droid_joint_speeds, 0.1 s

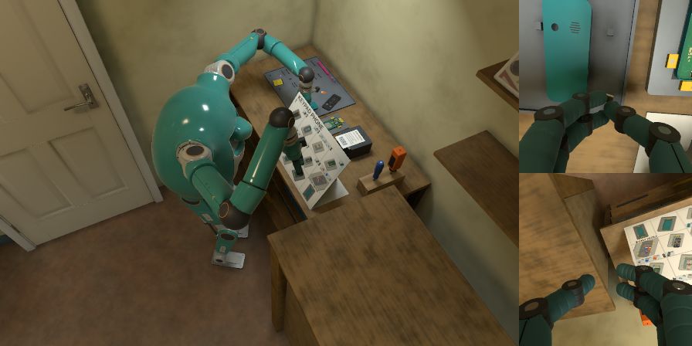R joints 102 79 -41 111 109 -113 -42, 391 -256 1236, 26 2 -97, -23 97 -4, 22, tips 0 -20 145, 12 19 146, -12 19 147. L joints 50 81 -47 113 -97 83 -14, 395 353 871, -1 0 -100, 54 -84 -1, 0, tips 0 7 145, 12 -7 147, -12 -3 145. Torso joints 475. Base. Camera 379 -1019 2275, -9 57 -82, 99 11 -3

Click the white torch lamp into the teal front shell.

[0.00, 0.00, 0.00, 0.00, 0.00, 0.00, 0.00, 0.82, 0.000, 0.000, 0.000, 0.000, 0.000, 0.000, 0.000, 0.000, 0.000, 0.14, -0.16, 0.05, -0.25, 0.02, 0.15, 0.99, 1.00, 0.000, 0.000, 0.000, 0.000, 0.000, 0.000, 0.000, 0.000, 0.000, 0.000, 0.000, 0.000, 0.00]
